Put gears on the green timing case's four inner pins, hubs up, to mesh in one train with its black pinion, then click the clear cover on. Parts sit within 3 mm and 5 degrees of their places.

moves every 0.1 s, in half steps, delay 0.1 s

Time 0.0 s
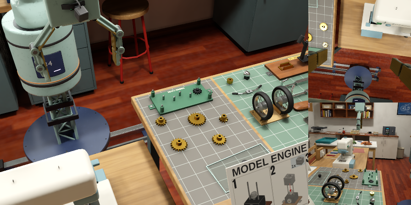C542 R452642444500600500407500464176e407493532

hold
R514506508
R537516521
R564526534500502500500
R581534543
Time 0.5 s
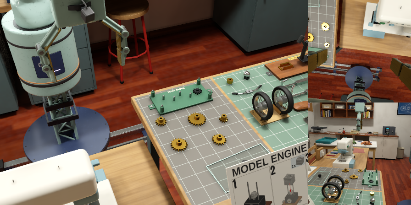C542 R457644447500600500407500464176e409493532

R588538547500502500500
R592540549500502500500
R593538550501502498500
R592538552500502496500
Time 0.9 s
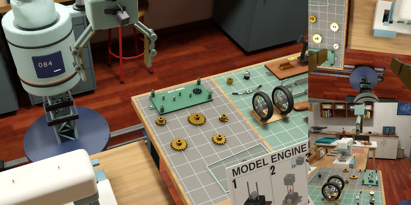C542 R476652457498600500406498466176e419496532

R593540550500502496500
R592540549
R588538547502502497500
R584536547
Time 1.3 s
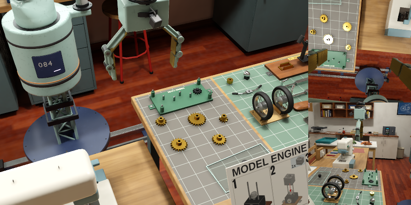C542 R495660467498600499406498467176e432500533

R568528538500502496500
R550520526
R526510515
R510504506
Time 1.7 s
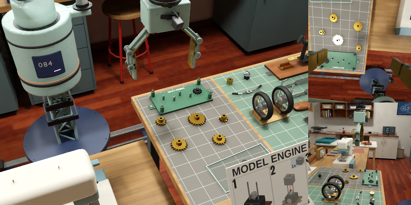C542 R508666474498600499405498468176e442504534

hold
hold
R501504498501500498460
R505520487501500498460
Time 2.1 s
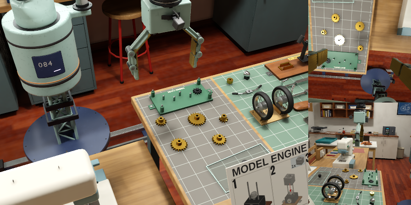C542 R509666474500600499405500468176e442504534

R513540473500502500460
R519562458502502501460
R523574451500502500460
R523580447498504499460
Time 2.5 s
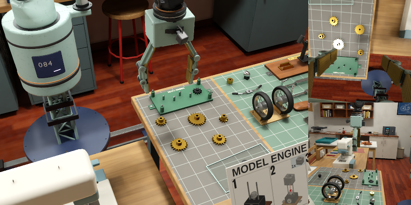C542 R512675468499600501405499469126e447509528

R523580447498504499460
R526582446497504498460
R525584448497502496460
R521580454497502496471
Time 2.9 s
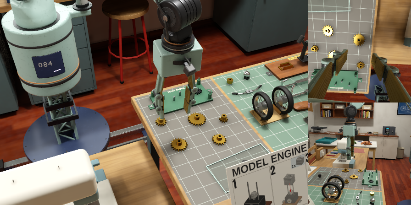C542 R517692457499600501404499472068e456523516

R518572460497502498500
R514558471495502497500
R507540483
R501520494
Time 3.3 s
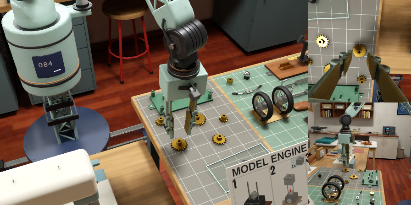C542 R520706450499600501404499473047e463535506

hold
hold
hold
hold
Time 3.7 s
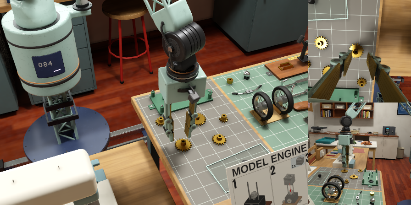C542 R520708449500600500404500473047e464536506

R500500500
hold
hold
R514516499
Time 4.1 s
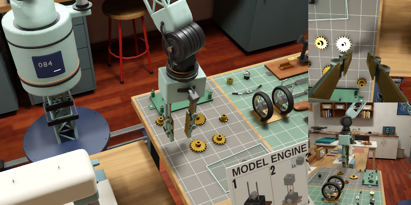C542 R520708449500600500404500473047e464536506

R526532499500500500487
R523544499
R509540500
R503524499
